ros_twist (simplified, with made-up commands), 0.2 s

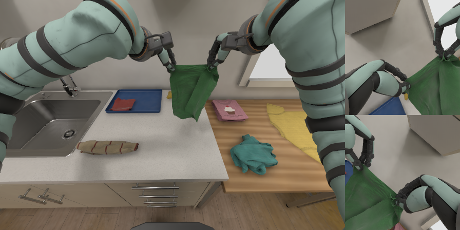R 508 -119 1237, 35 18 -92, 92 11 37, 0, tips 14 38 103, 19 47 105, 6 47 106. L 513 2 1226, 26 -42 -87, -93 11 -34, 0, tips 17 -39 103, 19 -48 106, 4 -35 102. Base. Head 0 35. Camera 153 0 1364, 73 0 -68, 0 -100 0

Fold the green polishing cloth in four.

right_twist: {linear: {x: 0.001, y: 0.008, z: -0.010}, angular: {x: 0.00, y: 0.00, z: 0.00}}
right_gripper: {position: 0.000}
right_thumb: {thumb_x: 0.000, thumb_y: 0.000, thumb_z: 0.000}
right_index: {index_x: 0.000, index_y: 0.000, index_z: 0.000}
right_middle: {middle_x: 0.000, middle_y: 0.000, middle_z: 0.000}
left_twist: {linear: {x: 0.000, y: -0.038, z: 0.035}, angular: {x: 0.00, y: 0.00, z: 0.00}}
left_gripper: {position: 0.000}
left_thumb: {thumb_x: 0.000, thumb_y: 0.000, thumb_z: 0.000}
left_index: {index_x: 0.000, index_y: 0.000, index_z: 0.000}
left_middle: {middle_x: 0.000, middle_y: 0.000, middle_z: 0.000}
cmd_vel: {linear: {x: 0.000, y: 0.000}, angular: {z: 0.00}}
head: {pan: 0.00, tilt: 0.00}
